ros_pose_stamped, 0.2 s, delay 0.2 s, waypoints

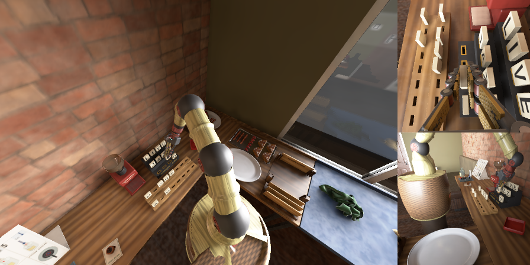R 611 16 157, -15 59 -80, 97 25 0, 13. Base. Camera 43 143 1046, 52 -39 -76, -60 -80 0
pose: {position: {x: 0.6106, y: 0.0161, z: 0.1569}, orientation: {x: -0.582, y: -0.749, z: -0.196, w: 0.251}}
gripper: {position: 0.0129}
base: {forward: 0.0000, left: 0.0000, turn_left: 0.000}

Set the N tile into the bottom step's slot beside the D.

pose: {position: {x: 0.6115, y: 0.0164, z: 0.1512}, orientation: {x: -0.582, y: -0.748, z: -0.196, w: 0.251}}
gripper: {position: 0.0000}
base: {forward: 0.0006, left: -0.0003, turn_left: 0.000}
